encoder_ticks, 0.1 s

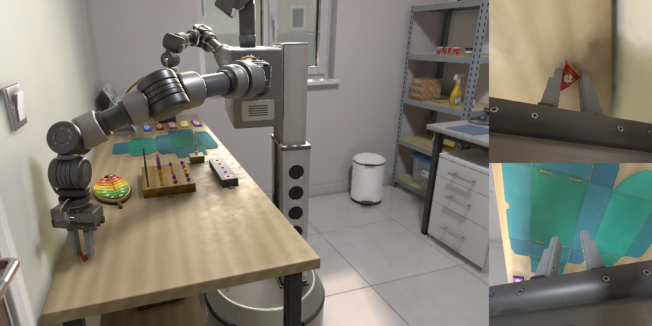R joints 141 63 -131 135 -80 19 -149, 364 -409 214, 0 0 -100, 83 56 0, 29. L joints 94 49 -126 54 -62 21 -8, 564 591 22, 3 -1 -100, 96 -29 3, 25. Torso joints 703. Base. Camera 261 1428 515, -12 -94 -33, -99 14 -3
3653,2769,556,3580,1141,2262,357,29,3113,2611,618,2658,1342,2287,1960,25,703,0,0,2048

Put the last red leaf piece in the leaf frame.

3656,2769,557,3580,1140,2265,357,29,3103,2604,639,2637,1309,2281,1941,24,702,0,0,2048
